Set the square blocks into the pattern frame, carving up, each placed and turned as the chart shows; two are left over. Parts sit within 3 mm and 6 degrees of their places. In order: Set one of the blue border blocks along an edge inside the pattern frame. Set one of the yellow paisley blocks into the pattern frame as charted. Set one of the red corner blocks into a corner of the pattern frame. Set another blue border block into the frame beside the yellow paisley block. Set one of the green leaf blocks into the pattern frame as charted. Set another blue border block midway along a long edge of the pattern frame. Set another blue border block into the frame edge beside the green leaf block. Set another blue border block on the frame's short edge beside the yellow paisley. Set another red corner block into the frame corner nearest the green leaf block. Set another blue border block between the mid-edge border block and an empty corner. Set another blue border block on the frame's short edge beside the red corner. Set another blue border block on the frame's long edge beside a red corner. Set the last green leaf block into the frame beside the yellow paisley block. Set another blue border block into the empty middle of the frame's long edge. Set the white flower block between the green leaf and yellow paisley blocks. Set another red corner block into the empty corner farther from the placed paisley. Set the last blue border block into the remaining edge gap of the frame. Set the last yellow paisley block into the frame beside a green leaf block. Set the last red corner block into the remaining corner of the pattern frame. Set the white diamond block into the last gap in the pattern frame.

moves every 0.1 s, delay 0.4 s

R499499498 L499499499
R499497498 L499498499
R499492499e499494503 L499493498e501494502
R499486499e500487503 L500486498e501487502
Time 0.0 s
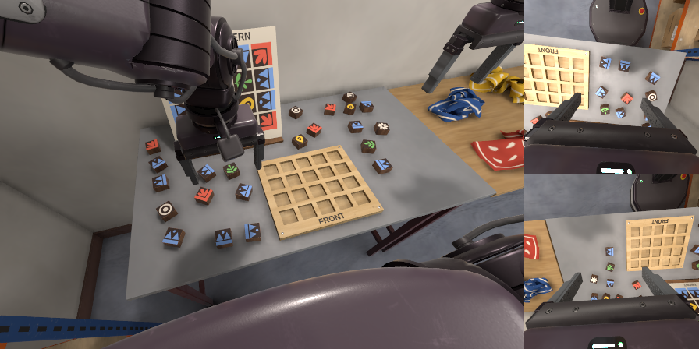C555 R596563344500600500404500472110e594493268 L484584306500600500404500472110e437484246

R499481498e500482502 L500481499e502482502
R500477498e497479502 L499477499e502480501
R500473498e496477503 L499474498e501479499
R499475499e498479503 L499476498e501480500
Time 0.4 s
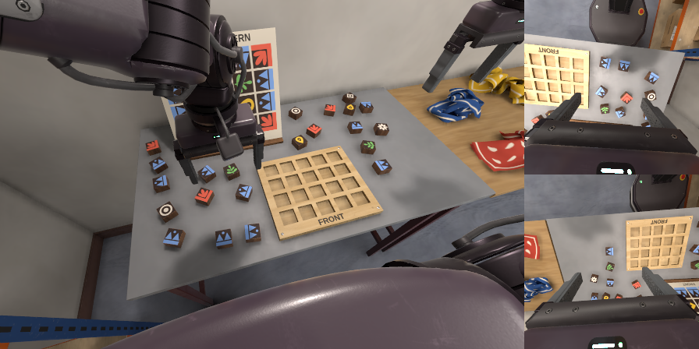C555 R596562344500600500404500472110e593493268 L484584306500600500404500472110e437485246

R499479499e499480503 L499479499e501481502
R499480499e499480503 L500480499e501481503
R499479498e500480502 L500480499e501480502
R499479498e500480502 L499479499e502480502
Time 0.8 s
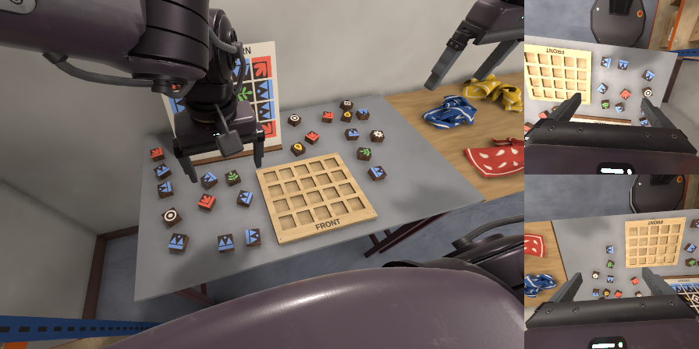C555 R596561344500600500404500472110e593493268 L484583306500600500404500472110e437484245

R499479498e500480503 L499479498e501480502
R499478498e499480503 L499478498e501480502
R499479498e499480503 L499479498e501480502
R499480499e499480503 L499480499e502481502
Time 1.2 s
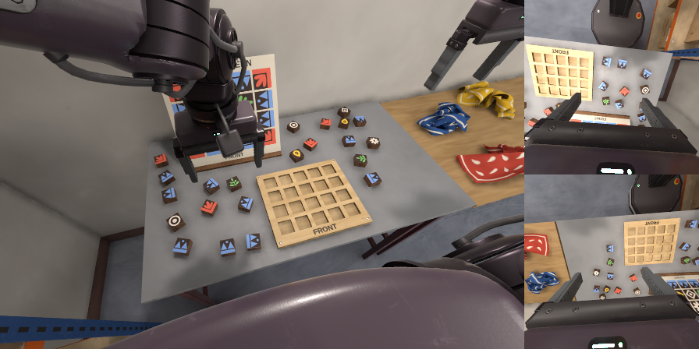C555 R596561344500600500404500472110e592493268 L484583306500600500404500472110e437484245

R499480499e499481503 L499480499e502481502
R499479498e499481503 L500480499e502481502
R499481498e501482502 L500482498e501481503
R499485498e503483502 L499486498e501482506
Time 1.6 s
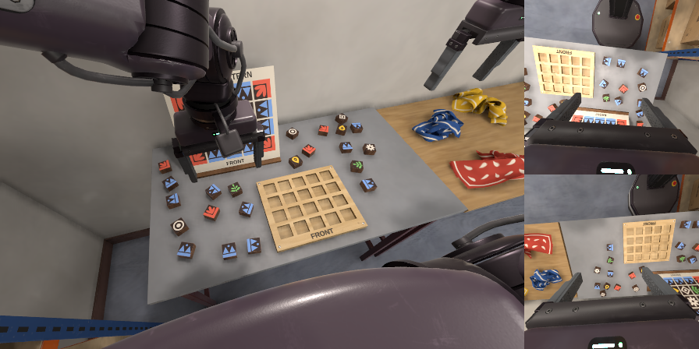C555 R596561344500600500404500472110e593492268 L484583306500600500404500472110e437483245

R499492498e502490503 L499492498e501489505
hold
L499500499
hold
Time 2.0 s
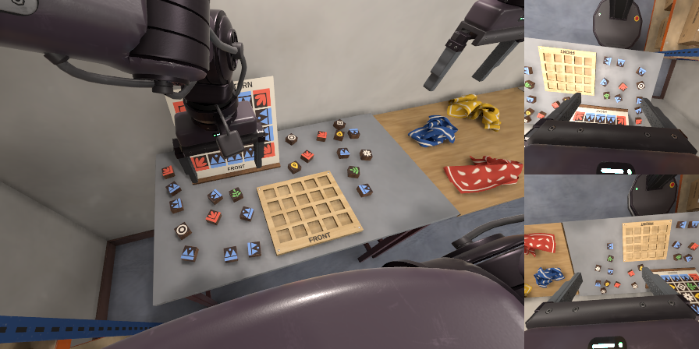C555 R596562344500600500404500472110e593493268 L484583306500600500404500472110e437484245

hold
hold
B501498497
B504493487
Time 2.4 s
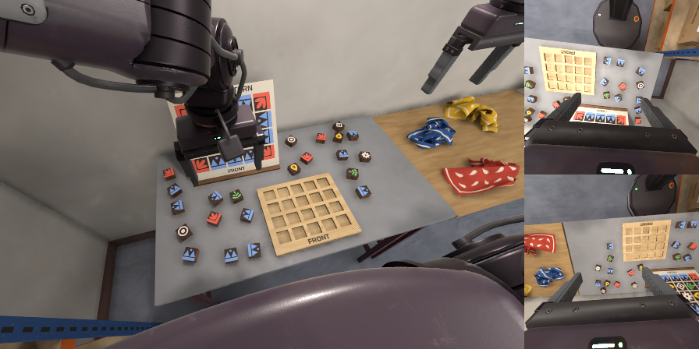C555 R596563344500600500404500472110e594493267 L484585306500600500404500472110e437484246

B507486473
B510478459
B513471447
B516466438
B517463432
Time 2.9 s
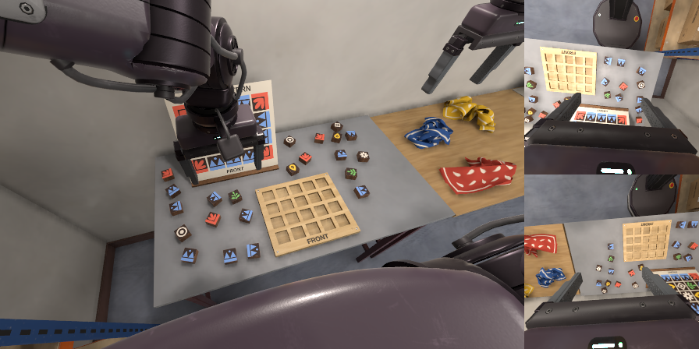C554 R596562344500600500404500472110e595493268 L484584306500600500404500472110e438484247

B517461429
B516461429
B516463431
B515466437
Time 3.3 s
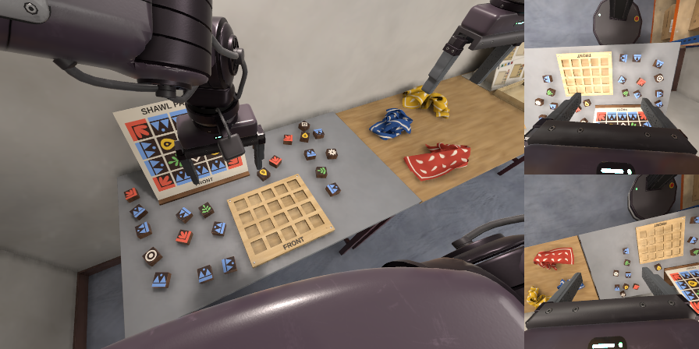C555 R596563344500600500404500472110e597493267 L484585306500600500404500472110e440484250

B513471446
R497498498 B510477456
B508484469
B505491483
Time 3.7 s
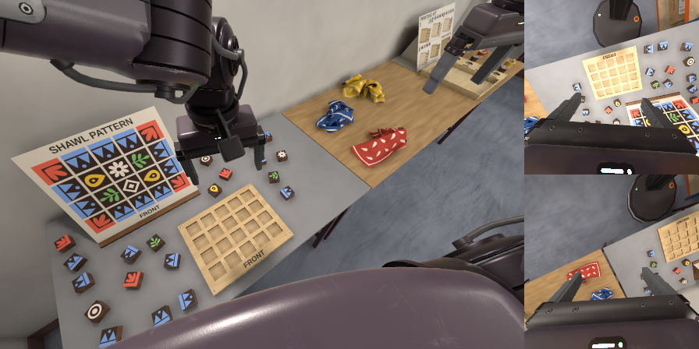C555 R596563344499600500404499472110e594493266 L484585306500600499404500472110e436484245

hold
hold
hold
hold
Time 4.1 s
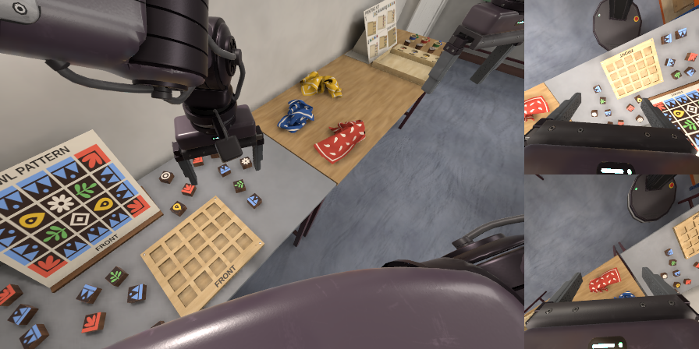C555 R595563343499600500404499472110e592492266 L483585305499600499404499472110e435484245

hold
R502501500 L502500500
hold
L499501497500498499500
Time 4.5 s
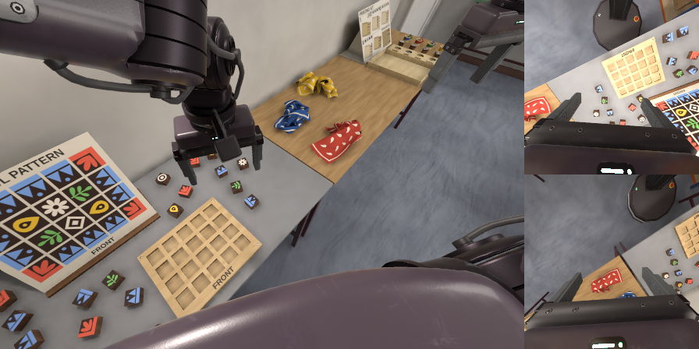C555 R595562344500600500404500472110e594492267 L483584306500600500404500472110e437484246

R497497497 L500502497500496497500
L502504497500495495500
L505505498499493494500e484509513
L506507498498490493500e480513517
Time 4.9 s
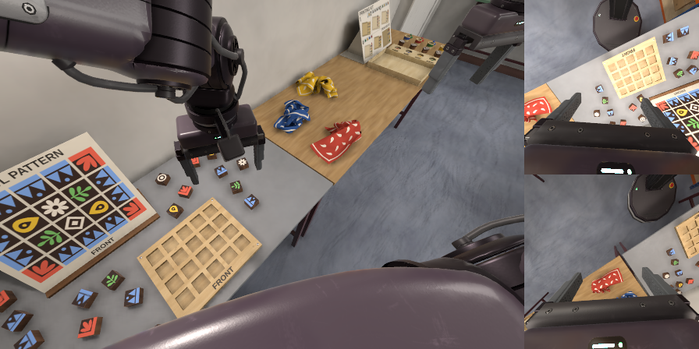C555 R596563344499600500404499472110e593493267 L484585306500600499404500472110e436484246

L507508498498488492500e477515517
L506509498498486491500e475518517
L505509498497483490500e472521517
L504509498496481490500e469526517
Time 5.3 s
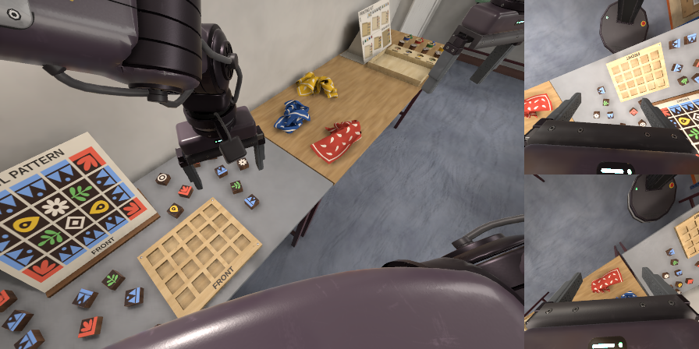C555 R596563344500600500404500472110e594493268 L486587306508600499408507462110e429487251

L503510499495479489500e467531517
L501511501494476489500e466534514
L498513502493474489500e465538511
L494514502492472489500e465542508
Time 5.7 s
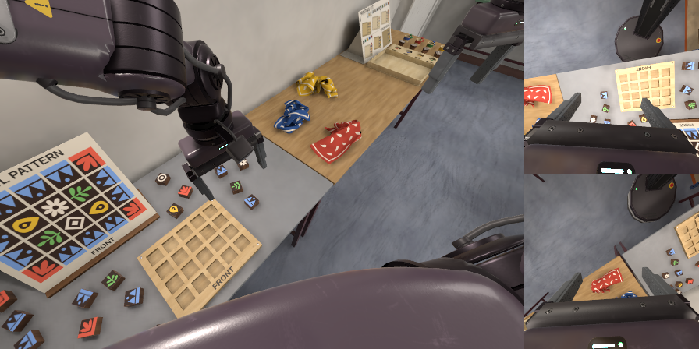C555 R596563344500600500404500472110e594493267 L489591305522598498421516441110e416497258

L489516503491470490500e465544503
L484519503489468491500e466547498
L479521502488467492500e469548493
L474524501488466494500e471549488
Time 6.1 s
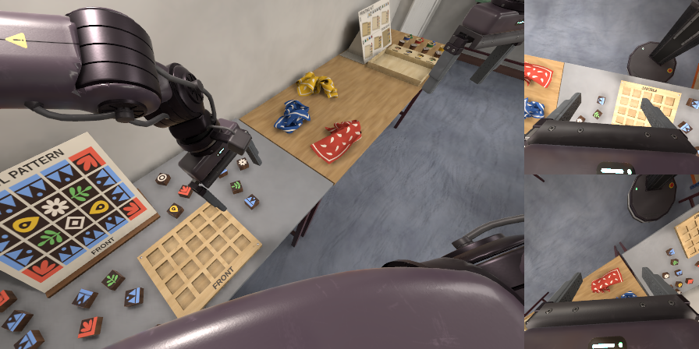C555 R596563344500600500404500472110e594492267 L489597306538592499451520415110e400513262

L469528499487465495500e473548482
L464532496486465496500e476543476
L461534491486465498500e479539472
L457535487486465500500e483536468
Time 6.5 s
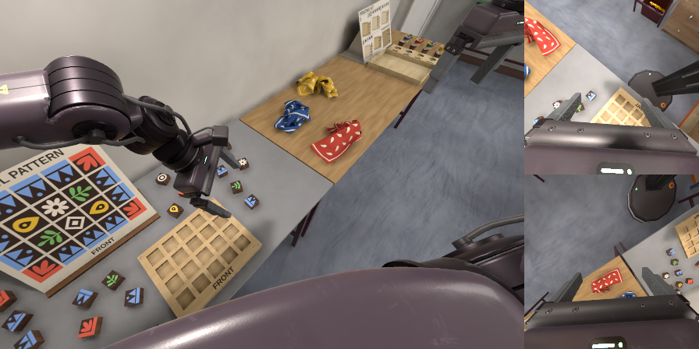C555 R596563344500600500404500472110e594493267 L482606308549587506501507400110e386534259

L454537482486465502500e486530468
L453537477486467503500e488526464
L453535473486468505500e491520466
L453533469487470506500e493515465
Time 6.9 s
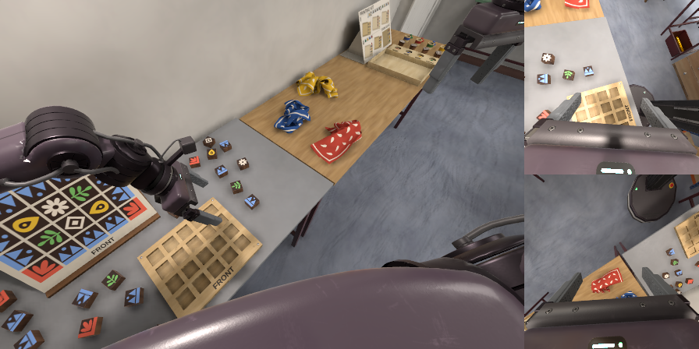C555 R596563344500600500404500472110e594493267 L468618307548587513547487412110e378548250

L454530466488472507500e495510466
L456527464489475508500e497507469
L459522463490478509500e498502473
L462518464491480509500e499499476
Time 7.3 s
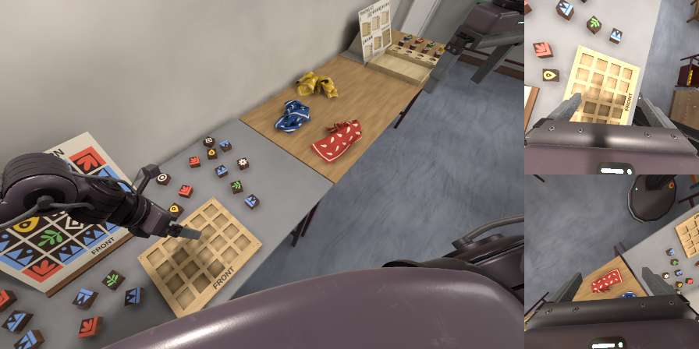C555 R596563344500600500404500472110e594493268 L445636297534593515587475457110e372561229

L466514467492482509500e499498479
L471511469493485508500e500499482
L475508473495488507500
L480505477496490506500
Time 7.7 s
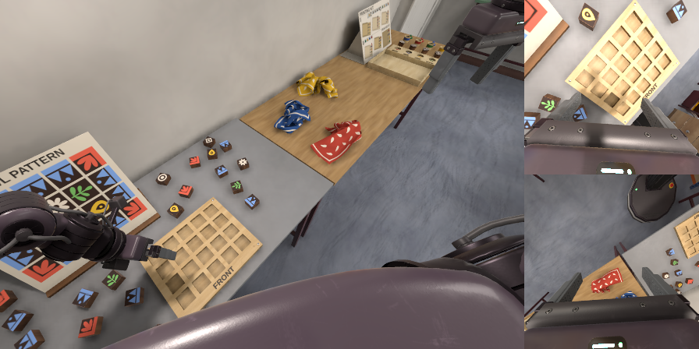C555 R596563344500600500404500472110e594493268 L426647281517598510598483496110e370562216

L485503482497493505500
L490502488497496504500
L495501493498498502500
hold
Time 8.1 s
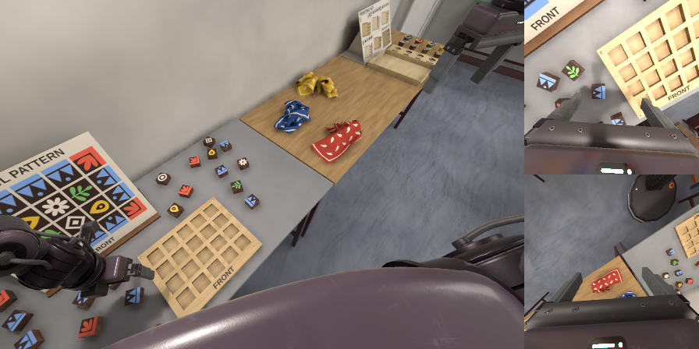C555 R596563344500600500404500472110e594493268 L414652270506600504598494517110e371561209

hold
hold
hold
hold
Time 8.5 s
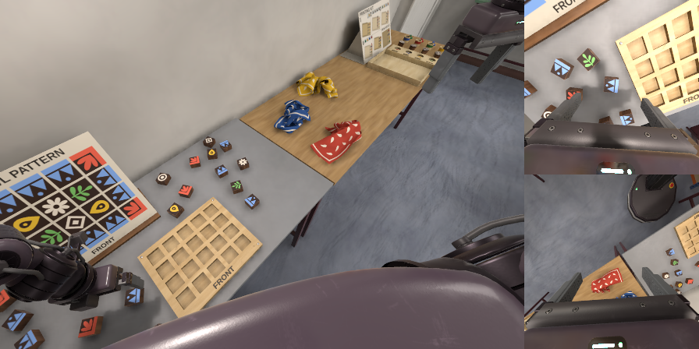C555 R596563344500600500404500472110e594493268 L409653265500600500597500525110e371559207

L500499498
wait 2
L500505498500500500460
L500512498500500500460
L500521499501500500460
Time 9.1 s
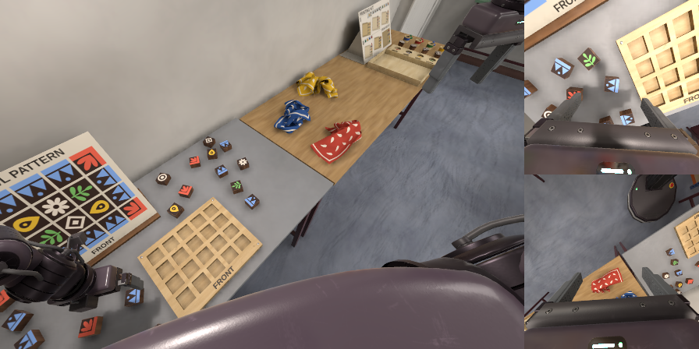C555 R596563344500600500404500472110e594493268 L409653264500600500597500525110e371559207

L499529499
L499532498500500500463
L500529499
L500517499
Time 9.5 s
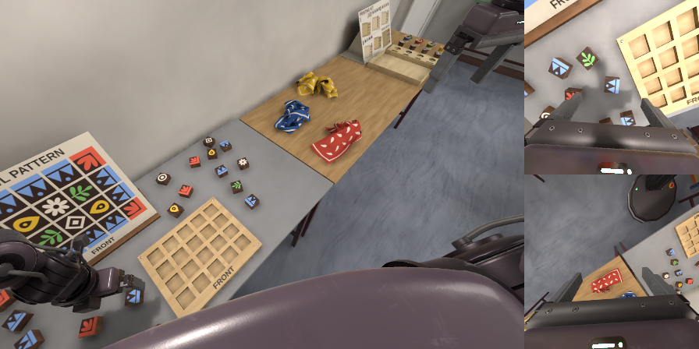C555 R596563344500600500404500472110e594493268 L409658264500600500597500525097e371561208

hold
hold
hold
hold
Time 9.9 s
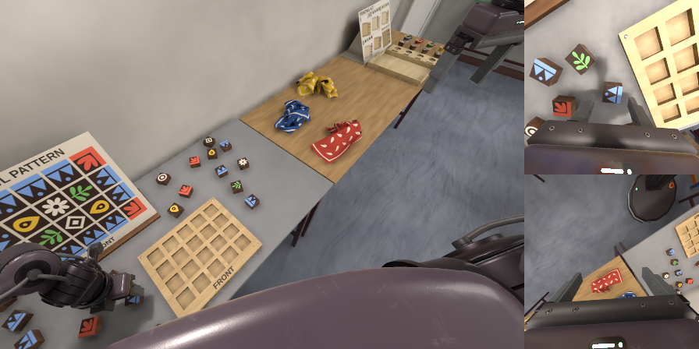C555 R596563344500600500404500472110e594493268 L409670264500600499597500525060e371565210

L500500499
hold
hold
hold
L501508499
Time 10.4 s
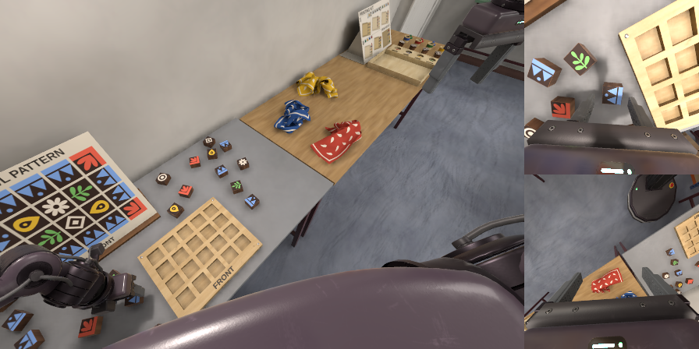C555 R596563344500600500404500472110e594493268 L409670264500600500597500525060e371565210

L501516500501500500472
L500516500
L500511499500500500469
L500506499
hold
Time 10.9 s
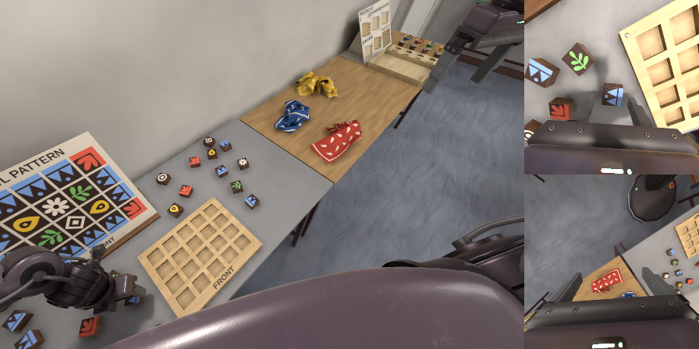C555 R596563344500600500404500472110e594493268 L409674264500600500597500525060e371567211

hold
L500498500
L500490500
L501481500
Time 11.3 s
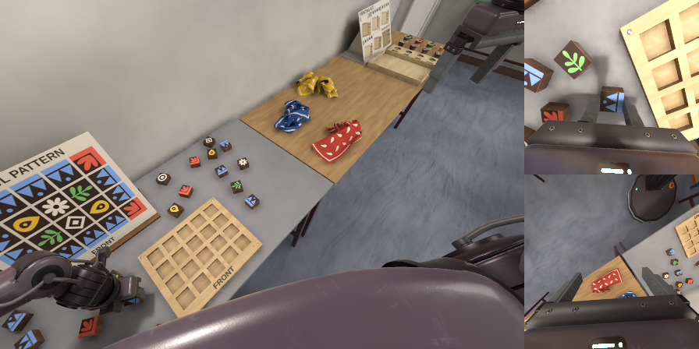C555 R596563344500600500404500472110e594493268 L409677264500600500597500525039e372568212

L506476503500499501500
L513475508500497500500
L525480518500494500500
L536488526500491500500
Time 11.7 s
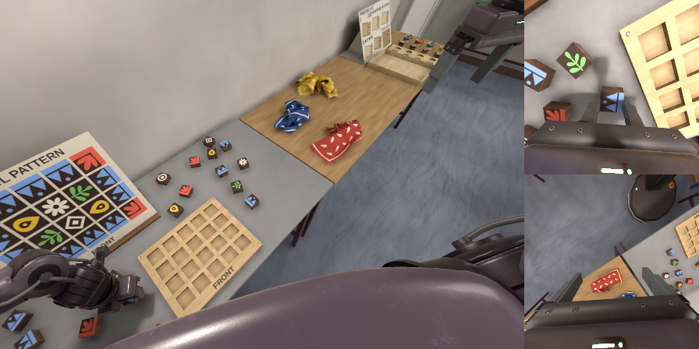C555 R596563344500600500404500472110e594493268 L409674264500600500597500525039e372567211

L546494534500489500500
L552498538500488500500e519522568
L554500539500487500500e525506576
L553499539500487500500e531494576
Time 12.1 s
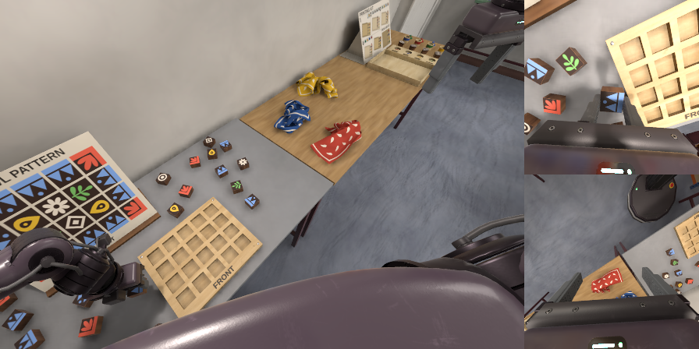C554 R596562344500600500404500472110e594493268 L417665270500600501595500532039e372568216

L554499538500487500500e537487572
L553499537500487500500e544482566
L550500536501488500500e549478558
L545501533501489500500e546487543
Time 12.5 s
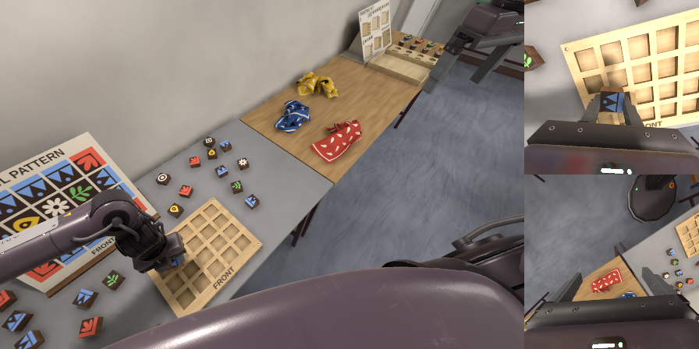C555 R596563344500600500404500472110e594493267 L443664289500600500586500551039e383576251

L537503526501491499500e539501527
L529506519500493499500e531506517
L519506512500495499500e521506510
L511504507501497500500
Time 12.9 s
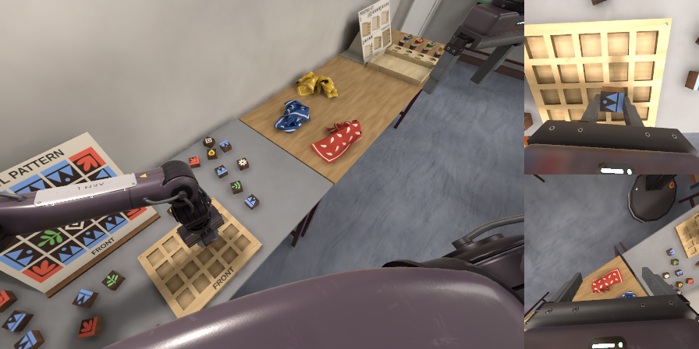C555 R596563344500600500404500472110e594493267 L462665303499600500577501564039e398569272

L504501503
hold
hold
hold
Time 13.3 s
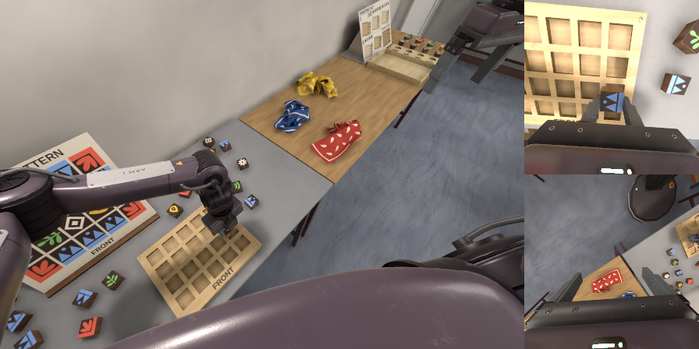C555 R596563344500600500404500472110e594492267 L474667311499600500569501572039e413571281

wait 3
L498500499
hold
L499499498
hold
L500499499
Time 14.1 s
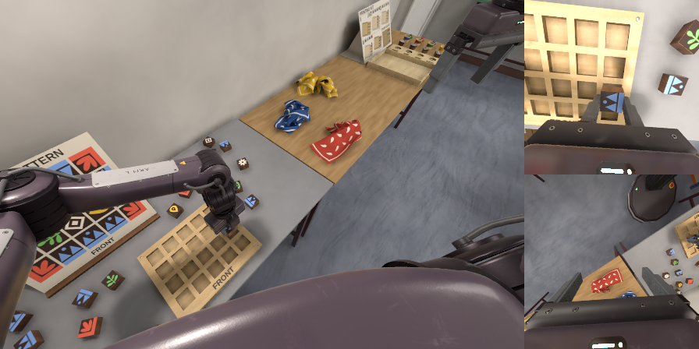C555 R596563344500600500404500472110e594493267 L474667312499600500570500572039e413571281

hold
hold
hold
L499506498500500506500e517498508
L499512498499500512500e534495515
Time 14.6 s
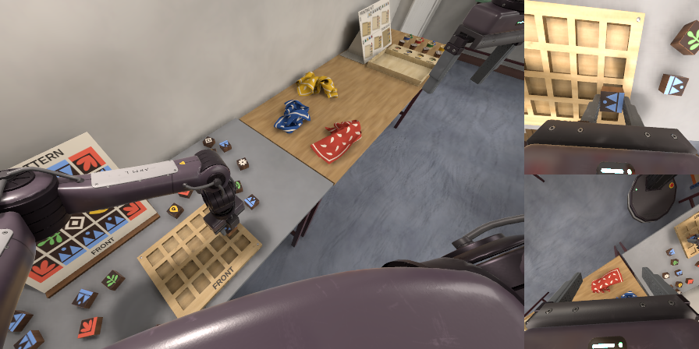C555 R596563344500600500404500472110e594493267 L474667312499600500569500572039e413571281

L503511499500500509500e531498512
L505509499
L501508498500500495500
L498507499501500490510
L498504499501500491503
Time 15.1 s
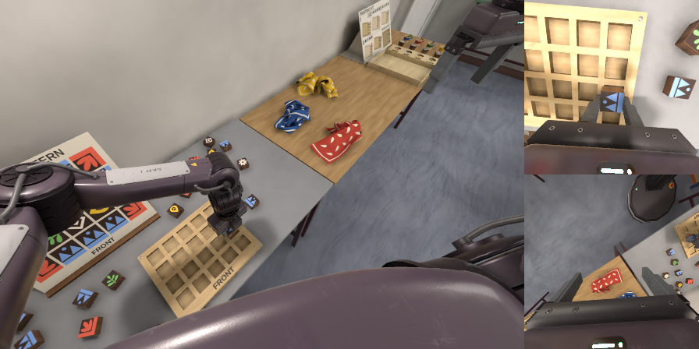C555 R596563344500600500404500472110e594493267 L474670312491600499569507572039e421570284

L498502499500500494507
L500501499
hold
hold
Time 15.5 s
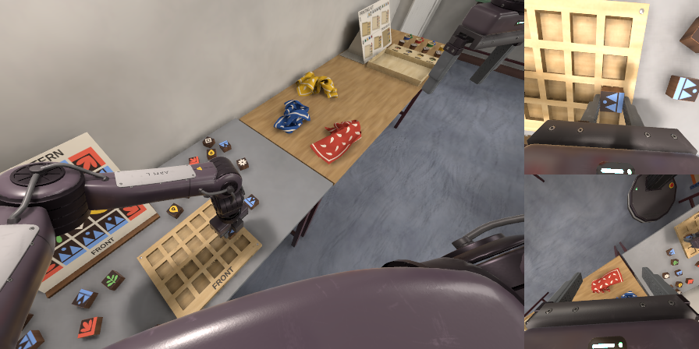C555 R595563344500600500404500472110e594493267 L475674312495600500569504572039e419571283

L498498499
L498490498
L498482499
L494482501501499500500
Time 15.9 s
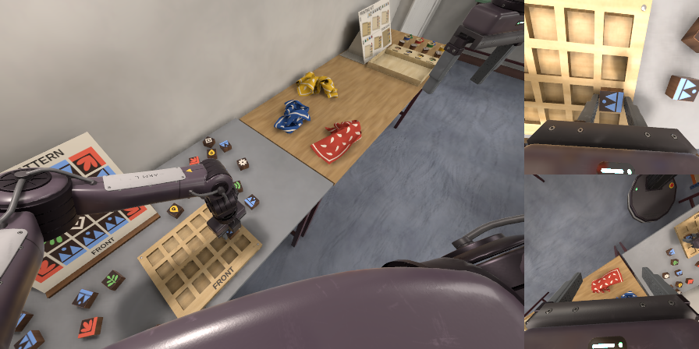C555 R596563344500600500404500472110e594493267 L475675312500600500570500572046e416572282

L486486504501498501514
L473490509501496501500
L460493514502494502500
L449497518502493503500
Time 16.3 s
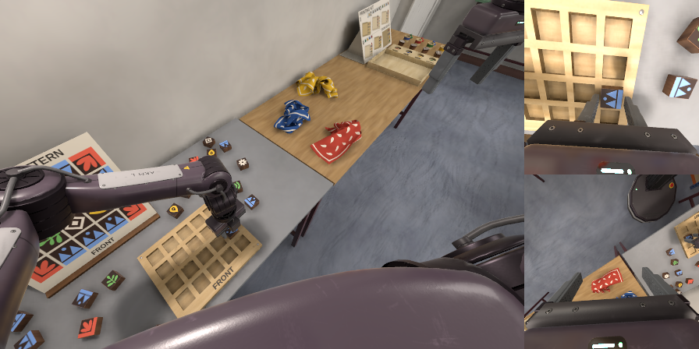C555 R596563344500600500404500472110e594493267 L475671311500600500570500572046e415570282

L444499520503492503500
L442499520503491504500
L443499520503491504500e487493492
L448501518502492503500e491495494
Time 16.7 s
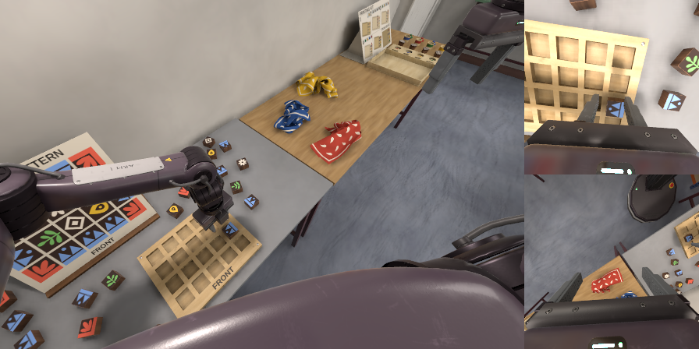C555 R596563344500600500404500472110e594493267 L461666317497600502564500577047e405565278

L453503516502493503500e494497496
L466507512502495503500e499501499
L478509507501497502500e501505499
L490506502
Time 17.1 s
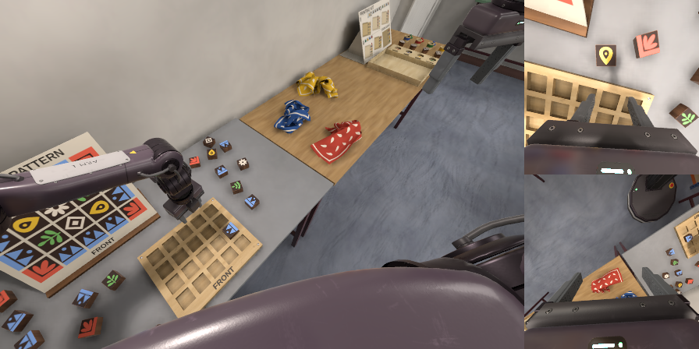C555 R596563344500600500404500472110e594493267 L436667327491599505553500585060e398563273

hold
hold
hold
hold
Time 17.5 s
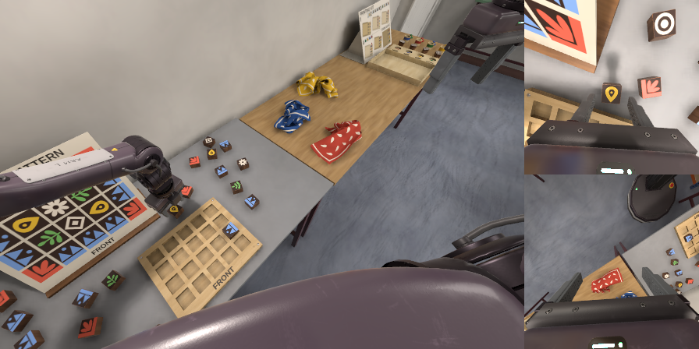C555 R596563344500600500404500472110e594493267 L423670331488599506548500588060e397563272

L499509499
L500517499500501500473
L500516498
L500510499501500500469
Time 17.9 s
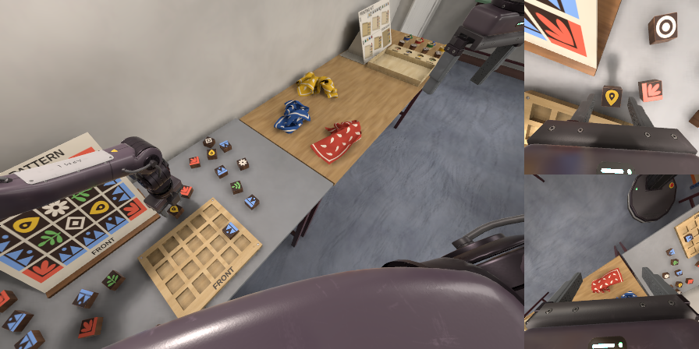C555 R596563344500600500404500472110e594493267 L422670332488599506548500588060e397564272

L500506498
hold
L499499499
hold
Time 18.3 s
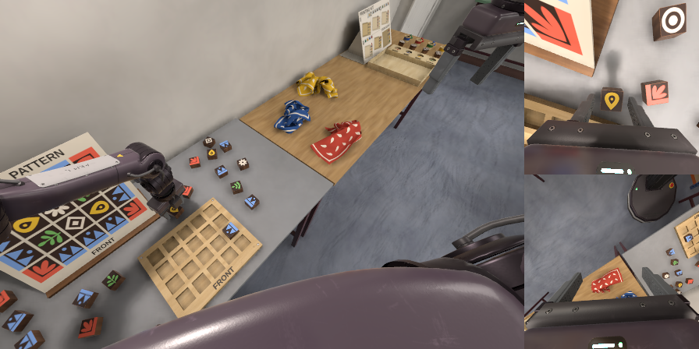C555 R596563344500600500404500472110e594493267 L423675332488599506548500588060e399567273

hold
L499497499
L499489499
L500481498
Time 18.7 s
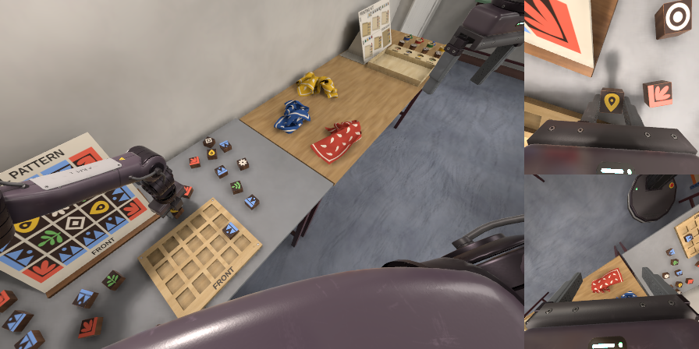C555 R596563344500600500404500472110e594493267 L423677332488599507548500588039e399568273

L501476494500496500500
L502476488500491500500
L505481480500483500500
L508488472499475500500
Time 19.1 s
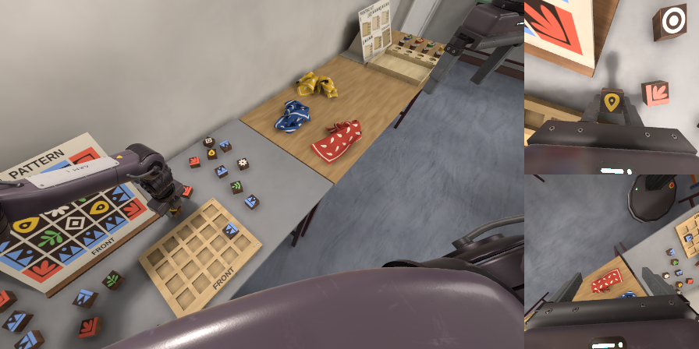C555 R596563344500600500404500472110e594493267 L423674332488599507548500588039e398567272

L511494465499468500500e494502494
L513498460500464500500e495501495
L513499459500463500500e495491497
L512500459500463499500e497492498
